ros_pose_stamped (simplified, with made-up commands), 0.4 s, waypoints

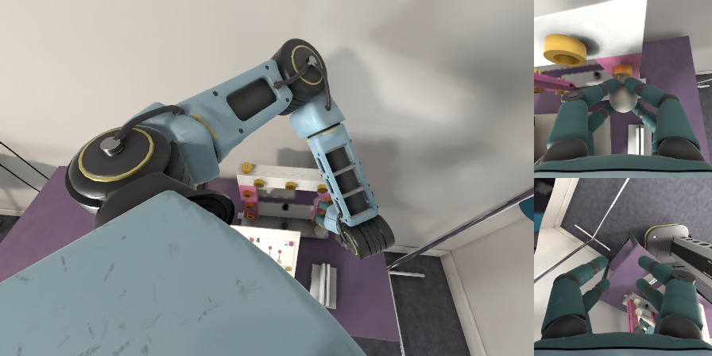R 463 -261 1120, -1 0 -100, -100 9 0, 39, tips 18 -27 131, 19 28 131, -19 27 131, -19 -27 131. L 406 164 960, 35 48 -80, 67 -73 -15, 5, tips 20 9 128, 19 -12 129, -19 -17 130, -19 18 130. Base. Head 52 56. Camera 98 55 1541, 34 44 -83, 79 -61 0
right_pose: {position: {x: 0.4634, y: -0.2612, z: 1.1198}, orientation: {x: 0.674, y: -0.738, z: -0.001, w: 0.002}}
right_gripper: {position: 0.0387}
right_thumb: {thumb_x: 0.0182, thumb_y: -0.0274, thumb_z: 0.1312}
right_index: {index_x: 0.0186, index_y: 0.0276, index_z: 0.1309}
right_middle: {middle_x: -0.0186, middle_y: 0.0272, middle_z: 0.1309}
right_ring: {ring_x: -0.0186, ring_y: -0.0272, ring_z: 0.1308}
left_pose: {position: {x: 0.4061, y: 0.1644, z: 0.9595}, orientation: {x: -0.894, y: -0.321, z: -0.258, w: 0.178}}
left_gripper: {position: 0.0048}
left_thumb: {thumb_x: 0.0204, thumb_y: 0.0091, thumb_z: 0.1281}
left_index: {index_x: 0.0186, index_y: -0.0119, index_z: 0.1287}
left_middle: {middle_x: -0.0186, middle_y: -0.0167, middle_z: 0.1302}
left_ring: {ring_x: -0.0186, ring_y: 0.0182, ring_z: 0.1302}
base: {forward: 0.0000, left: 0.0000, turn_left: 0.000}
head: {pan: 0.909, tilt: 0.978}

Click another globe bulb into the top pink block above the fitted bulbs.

right_pose: {position: {x: 0.4635, y: -0.2614, z: 1.1197}, orientation: {x: 0.674, y: -0.738, z: -0.001, w: 0.002}}
right_thumb: {thumb_x: 0.0180, thumb_y: -0.0275, thumb_z: 0.1312}
right_index: {index_x: 0.0186, index_y: 0.0273, index_z: 0.1309}
right_middle: {middle_x: -0.0186, middle_y: 0.0275, middle_z: 0.1310}
right_ring: {ring_x: -0.0186, ring_y: -0.0275, ring_z: 0.1309}
left_pose: {position: {x: 0.4100, y: 0.1675, z: 0.9591}, orientation: {x: -0.894, y: -0.321, z: -0.257, w: 0.178}}
left_gripper: {position: 0.0001}
left_thumb: {thumb_x: 0.0185, thumb_y: -0.0001, thumb_z: 0.1231}
left_index: {index_x: 0.0186, index_y: 0.0082, index_z: 0.1186}
left_middle: {middle_x: -0.0186, middle_y: 0.0084, middle_z: 0.1182}
left_ring: {ring_x: -0.0186, ring_y: -0.0070, ring_z: 0.1182}
head: {pan: 0.906, tilt: 0.978}
